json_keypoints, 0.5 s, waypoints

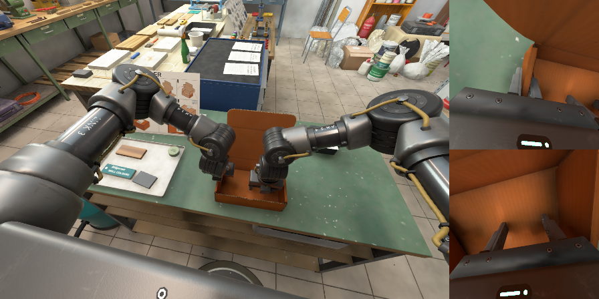R 462 -60 16, 18 1 -98, 5 -100 0, 70. L 493 108 34, 43 1 -90, 5 -100 1, 10. Base. Head 12 50. Camera 121 15 632, 63 13 -76, 21 -98 0
{"right": {"points": [440.6, -60.8, 134.2, 459.6, -14.9, 16.2, 464.2, -104.5, 16.1]}, "left": {"points": [442.2, 106.6, 142.6, 494.1, 92.7, 34.3, 492.7, 123.1, 34.0]}, "base": [0.0, 0.0, 0.000], "head": [0.209, 0.874]}

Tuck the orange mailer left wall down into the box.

{"right": {"points": [443.2, -61.1, 126.3, 461.3, -15.1, 8.0, 465.9, -105.1, 8.0]}, "left": {"points": [446.1, 108.3, 129.5, 496.0, 95.9, 20.1, 494.5, 125.5, 20.1]}, "base": [0.0, 0.0, 0.001]}
